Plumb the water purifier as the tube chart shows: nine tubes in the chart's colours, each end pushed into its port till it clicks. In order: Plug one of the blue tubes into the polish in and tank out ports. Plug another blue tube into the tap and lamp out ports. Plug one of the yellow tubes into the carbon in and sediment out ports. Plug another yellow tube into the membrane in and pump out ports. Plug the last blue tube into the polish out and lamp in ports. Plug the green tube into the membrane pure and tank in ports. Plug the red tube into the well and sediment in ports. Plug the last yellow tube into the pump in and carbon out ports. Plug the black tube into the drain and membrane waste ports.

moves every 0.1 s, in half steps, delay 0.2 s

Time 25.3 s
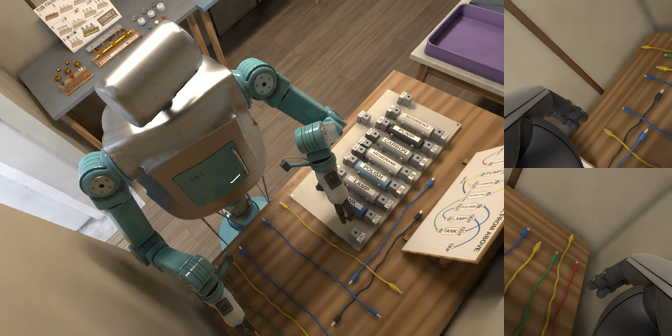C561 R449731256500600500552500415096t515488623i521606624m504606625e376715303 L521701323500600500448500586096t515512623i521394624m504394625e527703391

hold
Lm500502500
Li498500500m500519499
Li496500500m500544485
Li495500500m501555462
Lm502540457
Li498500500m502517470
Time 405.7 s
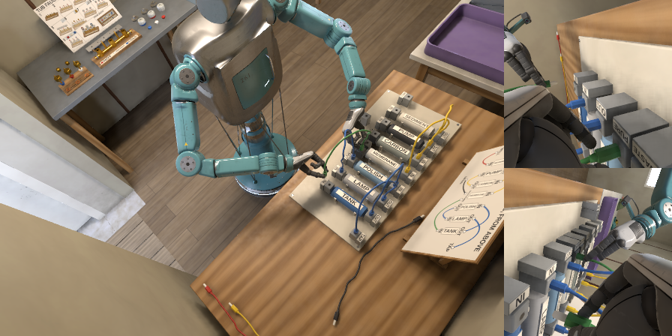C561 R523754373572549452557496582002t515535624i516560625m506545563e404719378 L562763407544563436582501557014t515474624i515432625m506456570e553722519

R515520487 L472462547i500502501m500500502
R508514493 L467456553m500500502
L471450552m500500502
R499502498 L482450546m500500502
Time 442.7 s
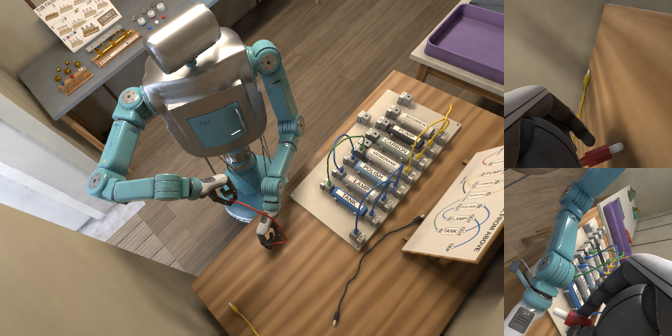C561 R445710335534588468568500573003t516535624i516560625m507545562e349686346 L469779316529579446565525572017t515476624i515431625m507457574e496747426

hold
hold
hold
hold
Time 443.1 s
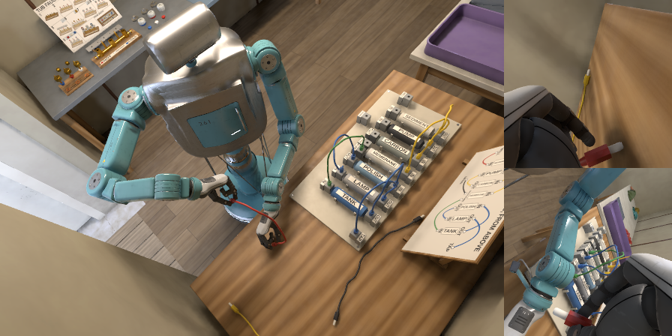C561 R445710335534588468568500573003t516535624i516560625m507545562e349686346 L469779316530579446565525572017t515476624i515431625m507457574e496747426

hold
hold
hold
hold
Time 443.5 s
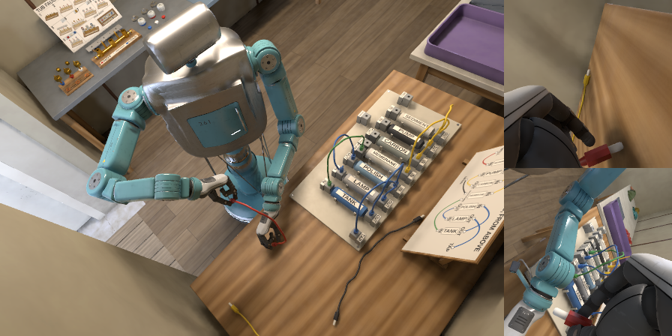C561 R445710335534588468568500573003t516535624i516560625m507545562e349686346 L469779316530579446565525572017t515476624i515431625m507457574e496747426

L501500502503502503500t501496500i500504500
L503500501506502504500
L502500499505502503500t500496500i500504500
Lt500496500i500504500
Li500504500
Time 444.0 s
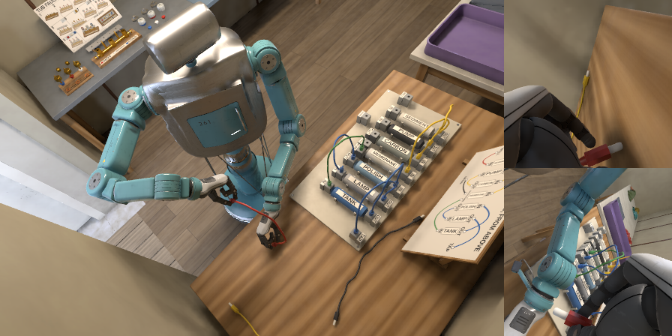C561 R445710335534588468568500573003t516535624i516560625m507545562e349686346 L469779316528580447565525572013t515473624i515433625m507457574e497747425

Lt500497500i500504500
Lt500497500i501505500
Lt500496500i501505500
Lt500496500i500503500
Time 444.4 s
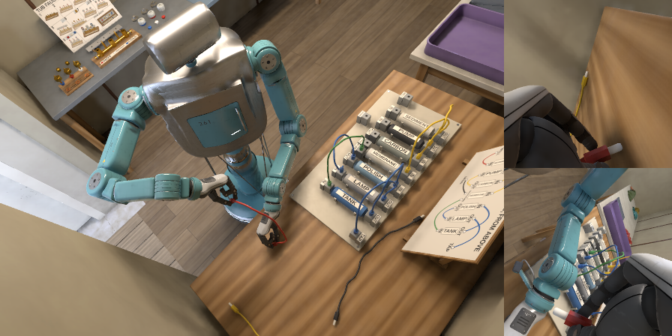C561 R445710335534588468568500573003t516535624i516560625m507545562e349686346 L469779316527581448565524572007t515469624i515438625m507457574e498746425

Lt500495498i500505498
Lt501489496i502511495m500500497
L503500501t502484494i503516493
R496500499497502499500 L507492502499502498500i503515495m500500497
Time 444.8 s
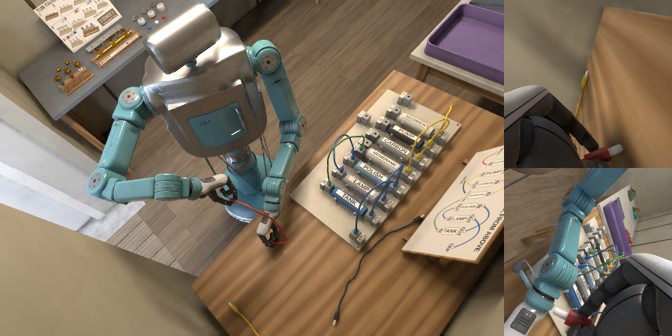C561 R445710335534588468568500573003t516535624i516560625m507545562e349686346 L469779316527581448565524572004t515467624i515440626m507457574e498746425

R492500496495506497500 L511480503497508497500i502514495m500500497
R485500492489512493500 L516458505494514494500m500500497
R478498491486516490500 L523440507491520491500m500500497
R473498488482520489500 L523424507489526487500
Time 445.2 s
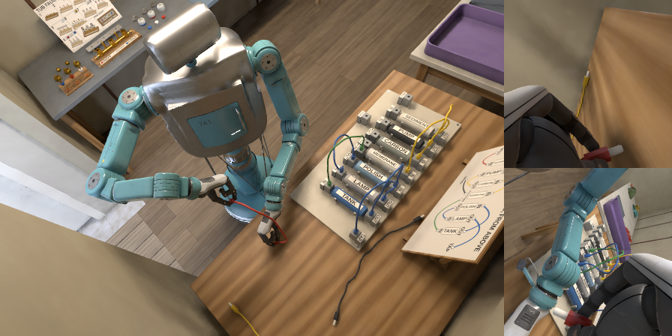C561 R445710335534588466569501572003t516535624i516560625m507545562e347686346 L471777316527580447567524570002t515466624i517441625m507457570e500746425

R472498486479522488500 L522410503489530485500m500500497
R480498485479524488500e457496516 L518404503489532485500
R491496484479524488500 L515402501487534485500m500500497
R507494483478524486500 L515402499487534485500
